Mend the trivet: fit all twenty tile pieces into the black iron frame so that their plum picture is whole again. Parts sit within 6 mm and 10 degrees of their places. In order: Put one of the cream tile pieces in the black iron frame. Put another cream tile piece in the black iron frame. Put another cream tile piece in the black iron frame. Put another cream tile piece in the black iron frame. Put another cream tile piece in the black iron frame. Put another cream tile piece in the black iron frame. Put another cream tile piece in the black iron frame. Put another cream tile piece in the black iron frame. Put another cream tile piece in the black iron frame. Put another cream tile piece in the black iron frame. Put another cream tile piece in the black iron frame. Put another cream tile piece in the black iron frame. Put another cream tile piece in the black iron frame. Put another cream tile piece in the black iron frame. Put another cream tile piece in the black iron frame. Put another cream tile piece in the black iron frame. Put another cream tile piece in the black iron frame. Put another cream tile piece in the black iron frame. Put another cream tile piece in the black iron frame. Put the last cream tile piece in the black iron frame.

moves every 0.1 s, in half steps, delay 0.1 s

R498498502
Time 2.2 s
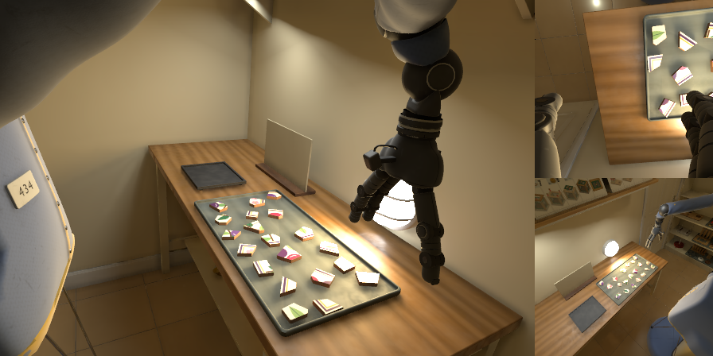C521 R557569374499600500470500595152t500408677i515590678m485590678e511459277

hold
R498496500
R498496498 B500501500
B499502500
R500498498 B499503500
R501496496 B499503500
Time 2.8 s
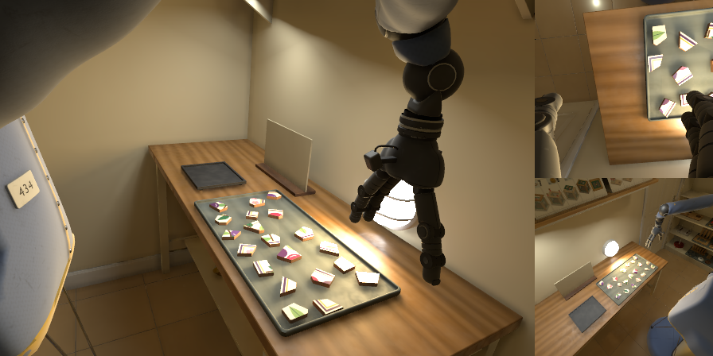C521 R557569374499600500470500595152t500408677i515590678m485590678e511459277

R503498495 B499503500
R501498494 B499504500
R502498492 B499505500
R504496493 B499506500
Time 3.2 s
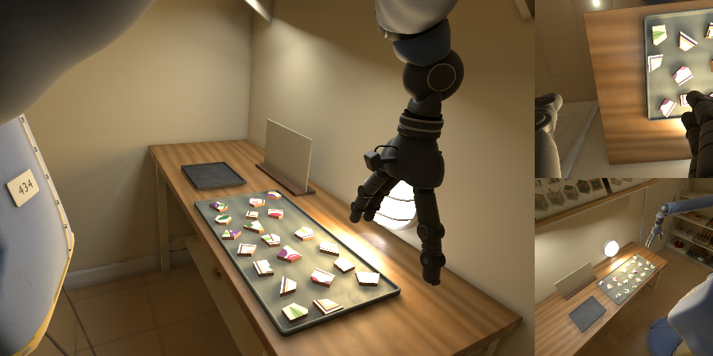C521 R557569374499600500470500595152t500408677i515590678m485590678e510459278

R504496491 B498506500
R504496491 B498506500
R504496489 B498507500
R507498487 B498507500
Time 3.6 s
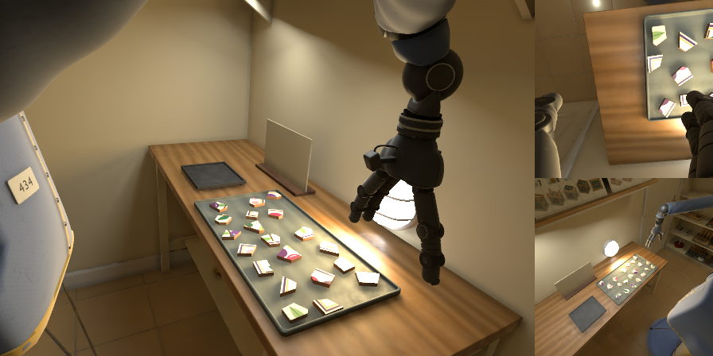C521 R557568374499600500469500595152t500408677i515590678m485590678e508460278

R506498489 B498508500
R509498487 B498509500
R509496485 B497509500
R509496484 B497509500
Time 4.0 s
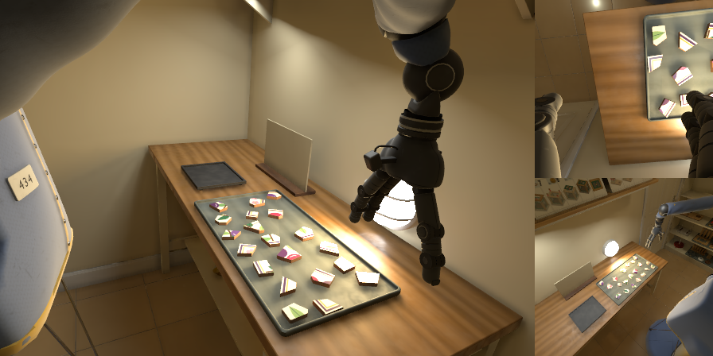C521 R557569374499600500469500595152t500408677i515590678m485590678e506461279

R507496483e498502491 B497510500
R509498484e497500493 B497511500
R509496484 B497511500
R510496482 B497511500
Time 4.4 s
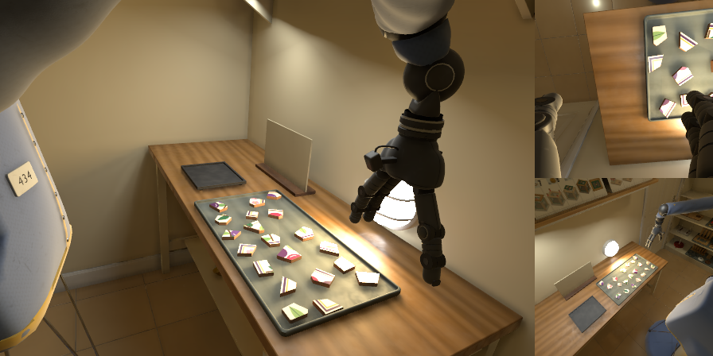C521 R557569374499600500469499595152t500408677i515590678m485590678e502460281

R510498480 B497512500
R512498480 B496513500
R512496480 B496513500
R513496478 B496513500
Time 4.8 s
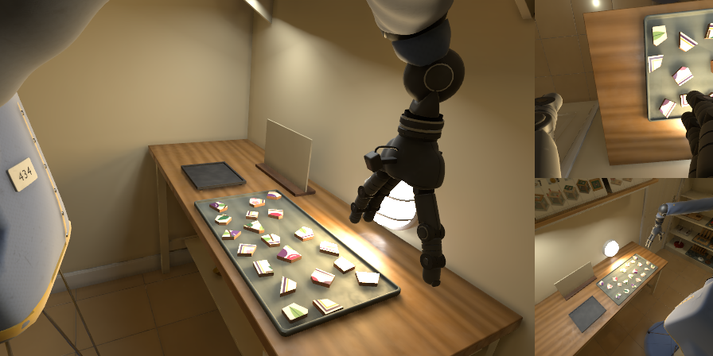C521 R557569374499600500470499595152t500408677i515590678m485590678e499461283

R513498476 B496513500
R513498476 B496514500
R513496476 B496514500
R513496476e497502493 B496515500
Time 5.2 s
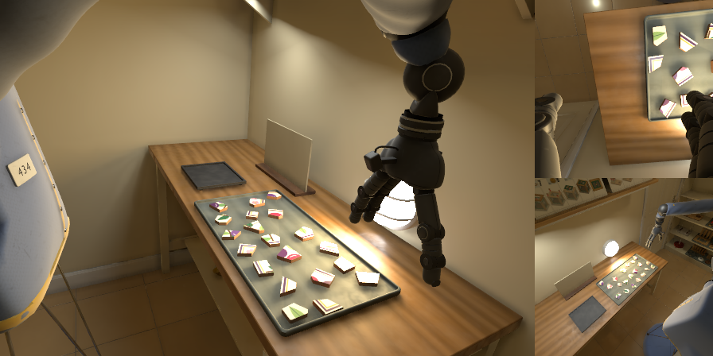C521 R557569373499600500469499595152t500408677i515590678m485590678e495463285

R515496476 B496515500
R515496476 B496515500
R515498474 B496515500
R516498473 B496516500
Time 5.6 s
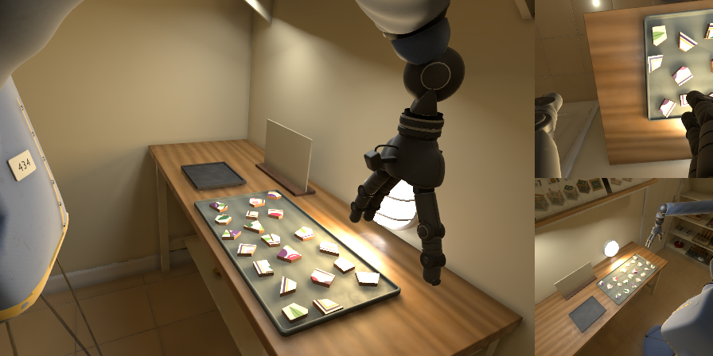C521 R557568374499600500469499595152t500408677i515590678m485590678e490463289

R516498473 B496516500
R513496474 B495516500
R516496473 B495516500
R516496473e499502496 B495517500
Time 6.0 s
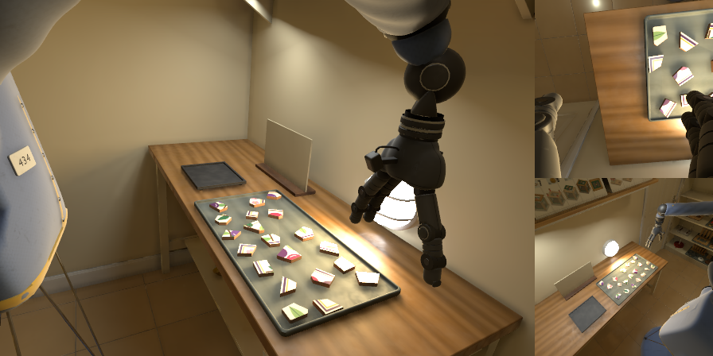C521 R557569373499600500470499595152t500408677i515590678m485590678e486464292

R516498473 B495517500
R516496473 B495517500
R518496471 B496517500
R518496471 B496517500
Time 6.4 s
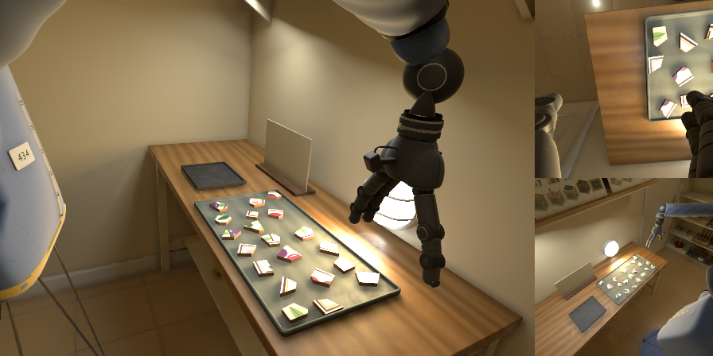C521 R557569373499600501470499595152t500408677i515590678m485590678e481464296

R516498471 B495517500
R516496471 B495517500
R516496471 B495517500
R518496473 B495518500
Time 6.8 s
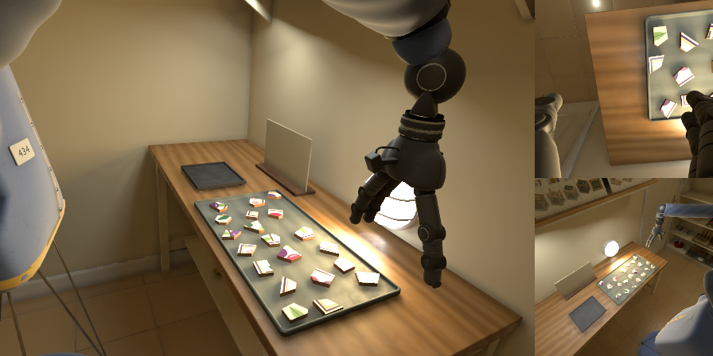C521 R557569373499600501470499595152t500408677i515590678m485590678e476466301

R518498471e502502500 B495518500
R516496473 B495517500
R516496471 B495517500
R516496471 B495517500
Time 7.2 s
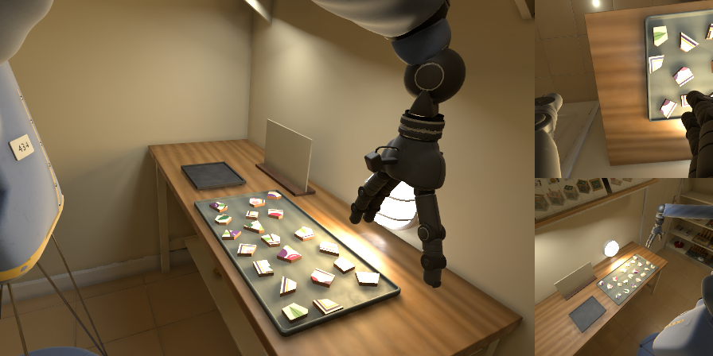C521 R557569373499600501469499595152t500408677i515590678m485590678e471466306

R516496471 B495517500
R518496471 B495517500
R516498473 B495517500
R516496473 B495517500
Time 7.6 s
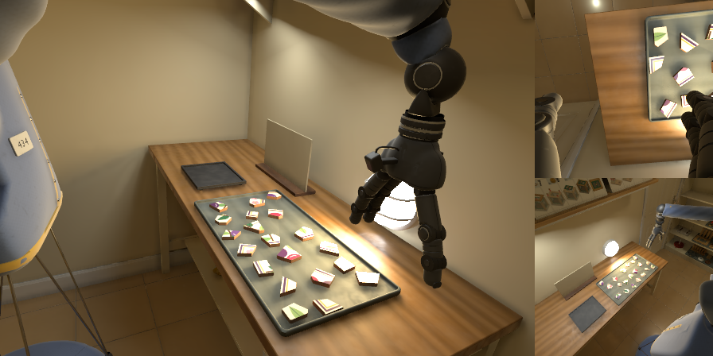C521 R557569373499600501470499595152t500408677i515590678m485590678e466467313

R516496473 B495517500
R516496473e505502505 B496517500
R516496473 B496516500
R516496473 B495516500
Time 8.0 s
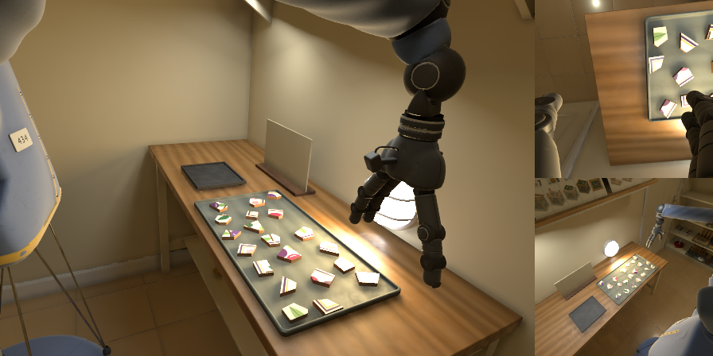C521 R557569373499600501469499595152t500408677i515590678m485590678e463467318

R516498473 B495516500
R513496474 B496516500
R515496474498500500500 B496515500
R515498476 B496515500
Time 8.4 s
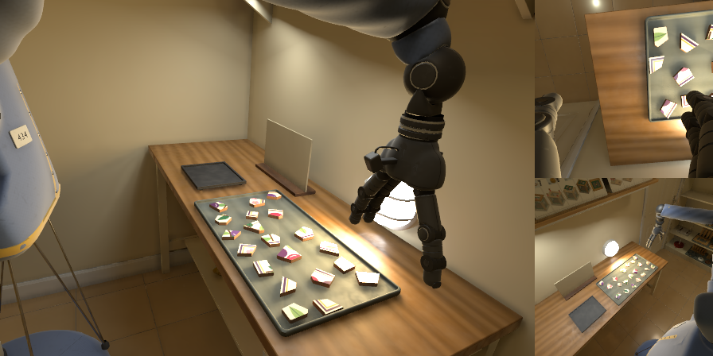C521 R557568373499600501470499595152t500408677i515590678m485590678e460468323

R513498474 B496515500
R511496476 B496514500
R513494478 B496514500
R513496478 B496514500
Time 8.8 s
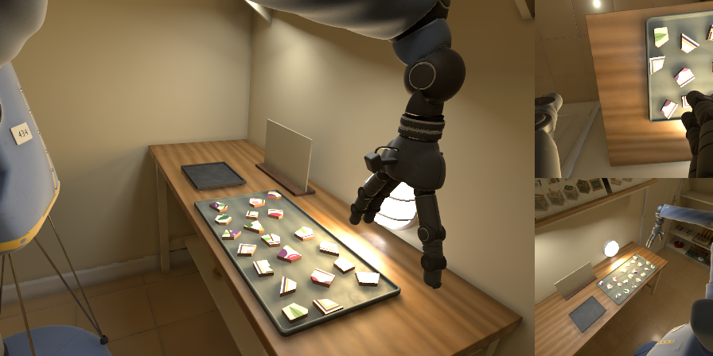C521 R557569373499600500470499595152t500408677i515590678m485590678e457469329

R513496478 B496513500
R512496480e508504510 B496513500
R512496480e508502512 B496513500
R510494480 B497512500
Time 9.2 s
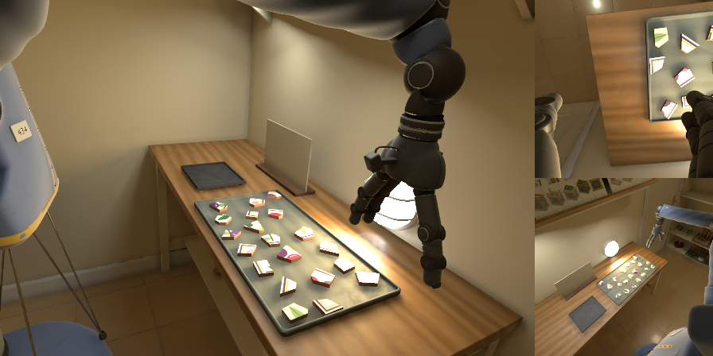C521 R557569373499600501470499595152t500408677i515590678m485590678e454469335

R510496482 B497511500
R510498482 B497511500
R510498482 B497511500
R507494483 B497511500
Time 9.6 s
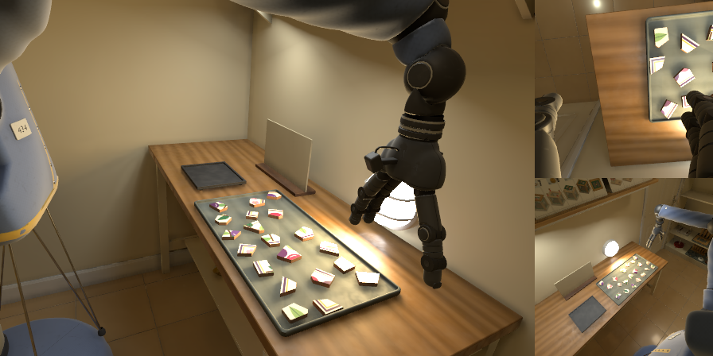C521 R557569373499600500470499595152t500408677i515590678m485590678e452470342

R507496485 B497510500
R507496485 B497509500
R509498485 B498509500
R507498487 B498508500
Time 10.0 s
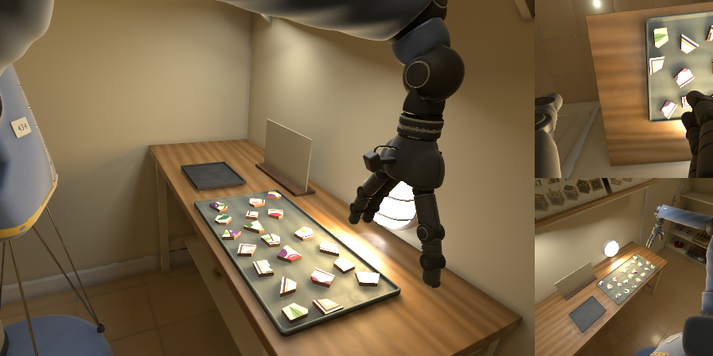C521 R557568373499600500470499595152t500408677i515590678m485590678e450471346

R506496489 B498508500
R505494487 B498507500
R504494491 B498507500
R504496491 B498506500
